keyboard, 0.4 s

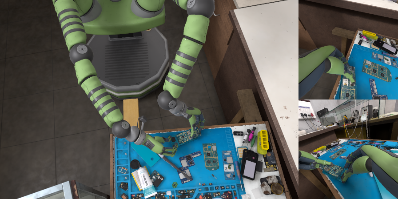R 59 1129 311, 66 69 30, 51 -11 -85, 28, tips 15 19 147, 23 62 144, 6 63 144. L 168 1125 351, 17 81 -56, -79 -23 -57, 19, tips 16 -17 147, 15 -68 144, 6 -33 81. Camera 1153, -3 91 42, 100 4 0

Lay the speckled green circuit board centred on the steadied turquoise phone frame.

R> middle 0 -1 0 L> a5 r2 s3 z14 thumb 0 12 -2 index 0 -13 0
